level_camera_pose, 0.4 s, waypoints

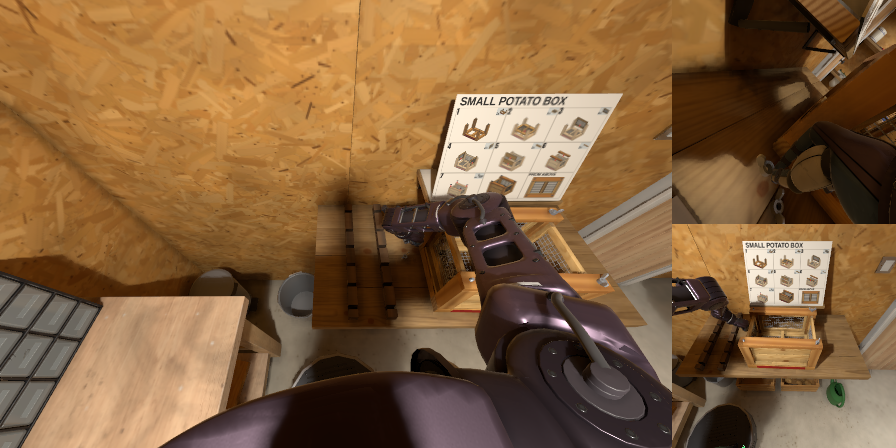R 259 700 423, -1 100 3, 98 1 20, 0, tips 12 35 105, 14 46 105, 5 37 57, -8 34 51, -17 33 46. Base. Head -11 54. Camera 754, 0 81 58, 100 0 0
R565675356499600503598501520000t500500500i500500500m500500500r500500500l500500500 B500500500 E500500

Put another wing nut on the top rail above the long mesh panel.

R565674356498600502598501520000t502512496i502488495m500500497r500500498l500500498
